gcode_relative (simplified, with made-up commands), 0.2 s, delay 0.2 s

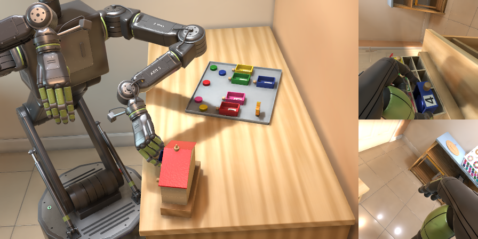R 473 -162 360, -1 0 -100, 94 -34 -1, 96, tips 15 -12 123, 21 106 124, 4 106 125, -13 107 122, -28 104 102. L 526 70 88, 47 45 -76, -70 72 -1, 34, tips 15 -12 124, 15 -79 125, 7 -44 63, -10 -42 56, -22 -42 51. Base. Camera 1395 -447 1000, -66 45 -61, 59 81 -4

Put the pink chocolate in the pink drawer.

T2 G91 G1 X-0.9 Y-1.1 Z0.0 A0.0 B0.0 C0.0 S36.6
T2 M100 (thumb) -0.2 -1.6 0.0
T2 M100 (middle) 0.0 0.8 4.2
T2 M100 (ring) 0.0 0.1 4.8
T2 M100 (little) -0.2 1.0 2.7
